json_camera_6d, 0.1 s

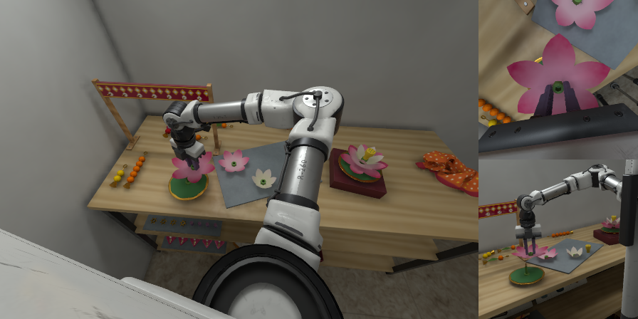R -172 21 690, 0 64 76, 85 41 -34, 21. Base. Camera 661, 0 -64 -77
{"arm": {"position": [-0.172, 0.021, 0.690], "rotation": [0.532, -0.649, 0.544, 0.847, 0.405, -0.345], "gripper": 0.021}, "base": [0.000, 0.000, 0.000]}

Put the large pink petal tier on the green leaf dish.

{"arm": {"position": [-0.203, 0.033, 0.690], "rotation": [0.511, -0.656, 0.556, 0.860, 0.393, -0.326], "gripper": 0.000}, "base": [0.000, 0.000, 0.000]}
